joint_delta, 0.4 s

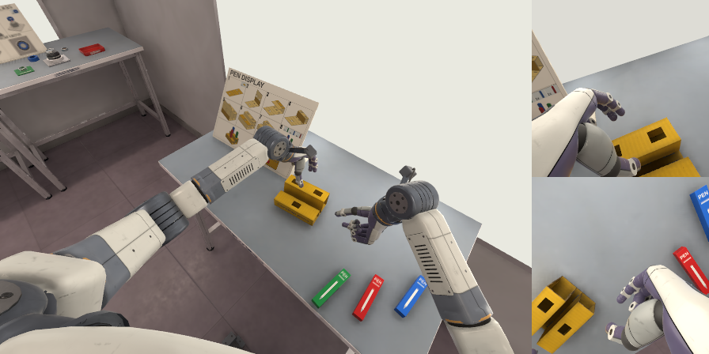R joints 24 20 -29 101 40 -96 137, 528 -84 970, 21 79 -58, -7 -58 -81, 18, tips 15 24 124, 15 71 126, 7 43 74, -10 40 66, -22 39 60. L joints 44 17 -44 72 45 -57 21, 662 44 969, -9 -30 -95, -96 29 0, 64, tips 15 -7 124, 23 -86 125, 6 -86 125, -10 -40 66, -21 -40 59. Torso joints 849. Camera 125 22 1558, 63 19 -75, 29 -96 0

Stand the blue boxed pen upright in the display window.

R500500500500500500500574t501464499i508535499m497558552r500500500l500500500 L500500500500500500500501t500500500i500500500m500500500r500500500l500500500
